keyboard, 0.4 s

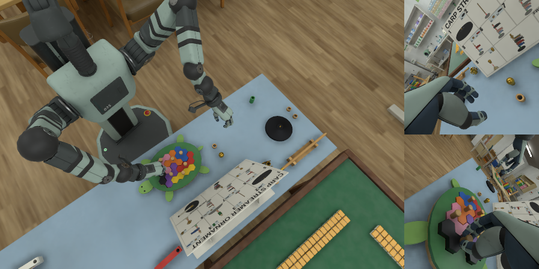R -187 1029 236, 6 100 -3, 92 -4 38, 5, tips 13 30 104, 20 47 105, 5 49 105, -9 37 47. L 83 923 420, 1 100 0, -84 1 55, 26, tips 13 -20 105, 20 -59 105, 6 -59 105, -8 -33 55. Base. Camera 1797, 0 93 37, 100 0 0

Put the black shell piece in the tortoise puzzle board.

R> f8 s1 x5 thumb -1 0 1 L> x1
